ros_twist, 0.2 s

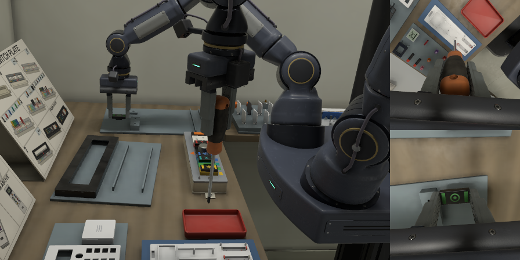R 565 -348 66, 0 0 -100, 100 -3 0, 42. L 364 251 281, 0 0 -100, -79 -61 1, 33. Base. Camera 481 869 529, -12 -91 -38, -99 10 7

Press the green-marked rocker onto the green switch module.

right_twist: {linear: {x: -0.104, y: 0.127, z: 0.113}, angular: {x: 0.00, y: 0.00, z: 0.00}}
right_gripper: {position: 0.032}
left_twist: {linear: {x: -0.002, y: 0.000, z: 0.001}, angular: {x: 0.00, y: 0.00, z: 0.00}}
left_gripper: {position: 0.000}
cmd_vel: {linear: {x: 0.000, y: 0.000}, angular: {z: 0.00}}
